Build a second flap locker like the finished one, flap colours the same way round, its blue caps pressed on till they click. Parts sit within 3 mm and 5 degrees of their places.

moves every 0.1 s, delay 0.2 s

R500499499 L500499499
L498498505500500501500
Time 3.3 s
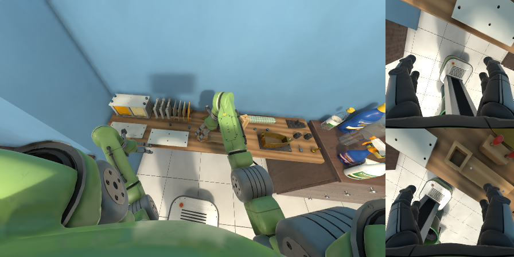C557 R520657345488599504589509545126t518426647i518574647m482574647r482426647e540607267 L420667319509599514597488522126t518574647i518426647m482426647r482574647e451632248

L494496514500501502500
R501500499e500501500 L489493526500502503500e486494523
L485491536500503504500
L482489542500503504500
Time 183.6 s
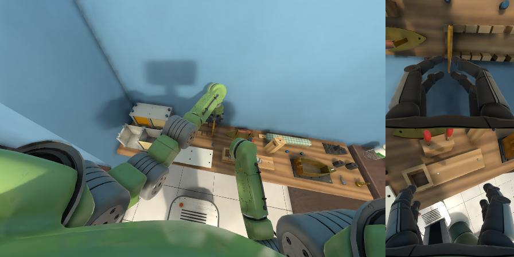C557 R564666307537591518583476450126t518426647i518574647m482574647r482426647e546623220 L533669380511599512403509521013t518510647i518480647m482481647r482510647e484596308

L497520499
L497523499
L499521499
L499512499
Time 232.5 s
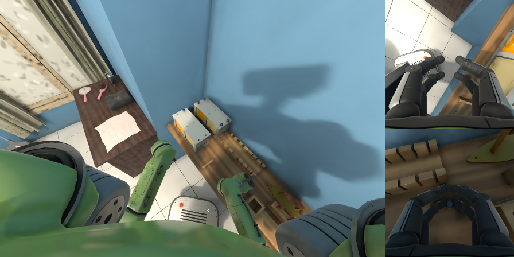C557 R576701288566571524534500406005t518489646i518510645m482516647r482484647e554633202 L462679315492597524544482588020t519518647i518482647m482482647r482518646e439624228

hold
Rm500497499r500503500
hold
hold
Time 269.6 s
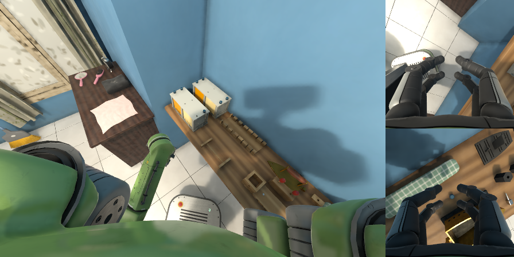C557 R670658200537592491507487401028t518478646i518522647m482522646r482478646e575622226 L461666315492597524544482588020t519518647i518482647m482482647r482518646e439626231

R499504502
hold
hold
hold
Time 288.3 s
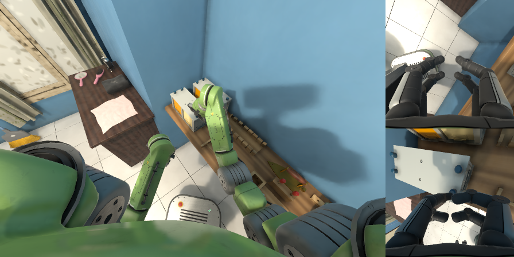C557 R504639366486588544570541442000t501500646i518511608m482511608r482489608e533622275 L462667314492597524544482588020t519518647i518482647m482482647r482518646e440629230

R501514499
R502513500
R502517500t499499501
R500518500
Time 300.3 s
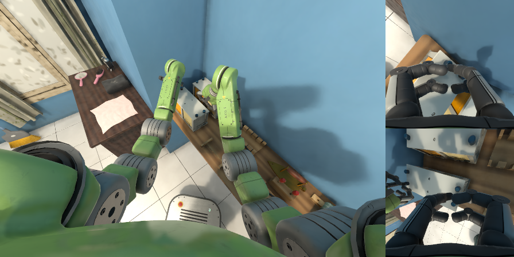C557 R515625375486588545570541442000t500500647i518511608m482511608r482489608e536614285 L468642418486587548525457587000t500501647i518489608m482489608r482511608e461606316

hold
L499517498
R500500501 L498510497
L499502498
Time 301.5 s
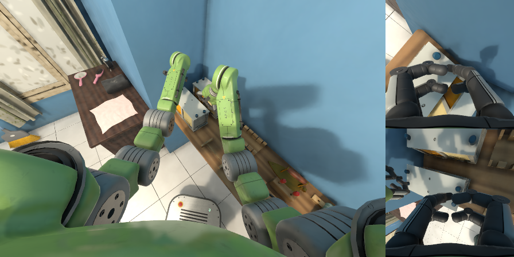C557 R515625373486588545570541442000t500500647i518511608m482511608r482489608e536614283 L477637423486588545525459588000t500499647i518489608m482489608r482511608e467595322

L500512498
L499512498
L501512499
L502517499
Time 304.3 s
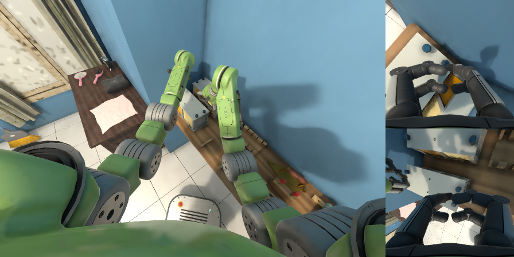C557 R515625373486588544570541442000t500500647i518511608m482511608r482489608e536614283 L479638425486588545525459588000t500500647i518489608m482489608r482511608e468594322

hold
R503497489 L499496491502501499500
R506494477 L497491482504501499500
R508491463 L495486470507501499500e494534472
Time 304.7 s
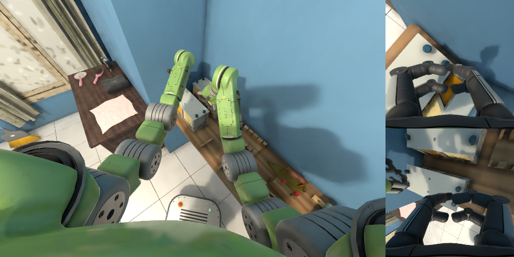C557 R515625373486588544570541442000t500500647i518511608m482511608r482489608e536614282 L479637425487588545525459588000t500500647i518489608m482489608r482511608e467595321

R510488454 L495480463509502499500e493538468
R512488449e504501484 L494480460509502498500e492533465
R512489451 L494480461509502498500
R509492461e507497468 L494481462509502499500e496514481
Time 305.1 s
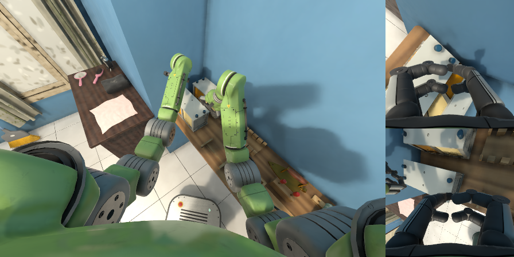C557 R519621357486588545570541442000t500500647i518511608m482511608r482489608e539618270 L477630413490583555526449582000t501500647i518489608m482489608r482511608e464611307

R506494473e504493481 L495481464509502499500e493520467
R504497486 L495486470508502499500
R501500495 L496491478505502499500
L498494489
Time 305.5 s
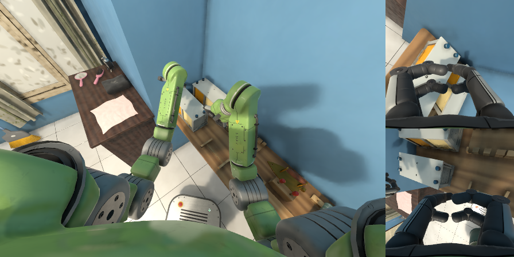C557 R522619343485588545570541442000t500500647i518511608m482511608r482489608e540619262 L475624399493576565527438574000t501500647i518489608m482489608r482511608e461619297

L499498496501500500500
hold
L500500499
hold
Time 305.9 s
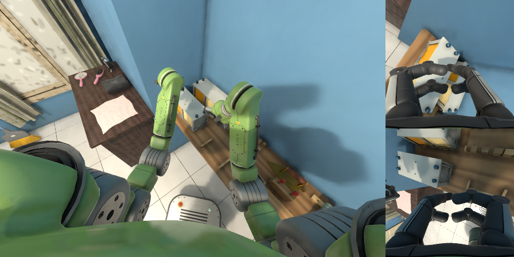C557 R522619342486588544570541442000t500500647i518511608m482511608r482489608e540619261 L473621393495572569528434570000t501500647i518489608m482489608r482511608e459622291

hold
R500499498
R500499498
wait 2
Lt501504501i500499504m500499504r500501504
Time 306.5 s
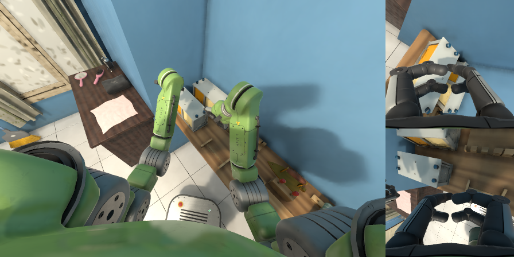C557 R522619342486588544570541442000t500500647i518511608m482511608r482489608e540619261 L473621393495572569528435570000t501500647i518489608m482489608r482511608e459622291

Lt505522506i500491521m500490521r500509521
Lt510546507i500467537m500466537r500533537
Lt514559501i500450533m500450533r500550533
Lt512546496i500448516m500448516r500552516
Lt507530492
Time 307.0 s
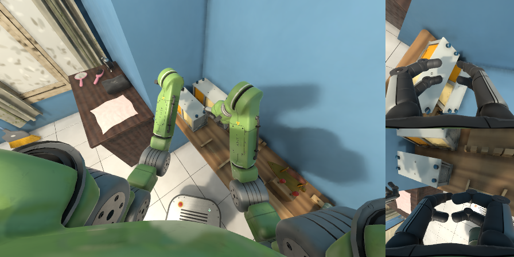C557 R522619342486588544570541442000t500500647i518511608m482511608r482489608e540619261 L473621393495572569528435570068t510544655i518459645m482459645r482540645e459622291

Lt504514495i500485498m500485498r500515498
Lt502507497m500495499r500505499
hold
Rt501496501i500501504m500501504r500499504
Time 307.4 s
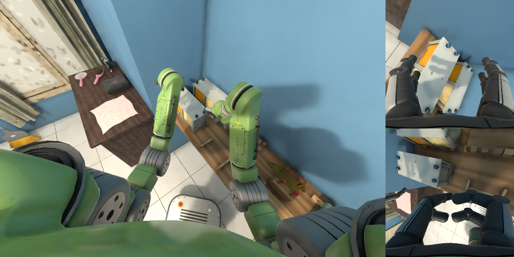C557 R522619342486588544570541442000t500500647i518511608m482511608r482489608e540619261 L473621393495572569528435570126t518573647i518427647m482427647r482573647e459622291

Rt505479506i500509521m500510521r500490521
Rt509456507i500533537m500534537r500466537
Rt513441501i500549533m500550533r500450533
Rt511453496i500552516m500552516r500448516
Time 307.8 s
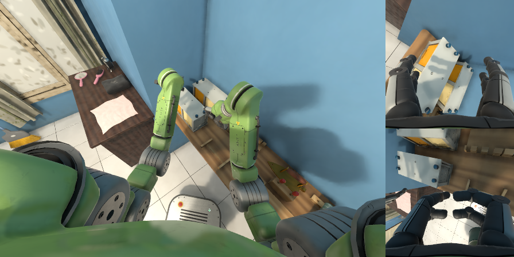C557 R522619342486588544570541442027t505478653i518522630m482522630r482479631e540619261 L473621393495572569528435570126t518574647i518427647m482426647r482574647e459622291

Rt506469492
Rt505485495
Ri500505499r500495499
hold
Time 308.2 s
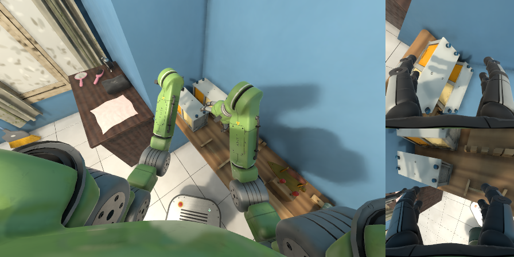C557 R522619342486588544570541442126t516428647i518572647m482572647r482428647e540619261 L473621393495572569528435570126t518574647i518427647m482426647r482574647e459622291

Rm500501500
hold
hold
hold
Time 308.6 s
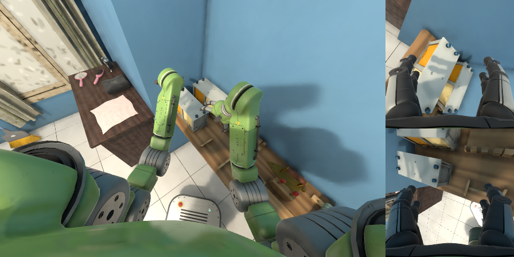C557 R522619342486588544570541442126t518425647i518574646m482574646r482426647e540619261 L473621393495572569528435570126t518574647i518427647m482426647r482574647e459622291

hold
hold
hold
hold
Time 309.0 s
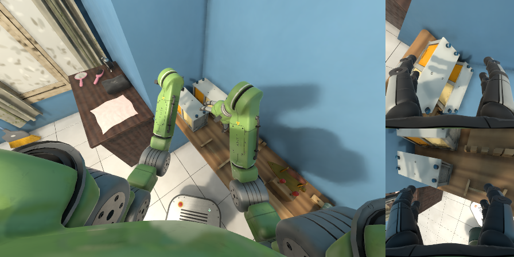C557 R522619342486588544570541442126t518425647i518574646m482574646r482426647e540619261 L473621393495572569528435570126t518574647i518427647m482426647r482574647e459622291

done
